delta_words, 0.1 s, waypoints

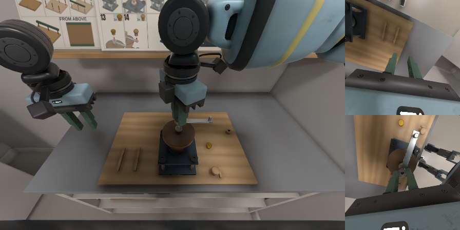R 18 245 229, 0 100 0, 50 -1 -86, 22. L -252 277 230, 1 100 0, -99 1 -14, 29. Base. Head 0 46. Camera 1351, 0 72 70, 100 0 0

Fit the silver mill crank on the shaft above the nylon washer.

R left 1 down 7 away 2 tipaway 0 close 22 L up 1 cw 1 B500500500 E500499
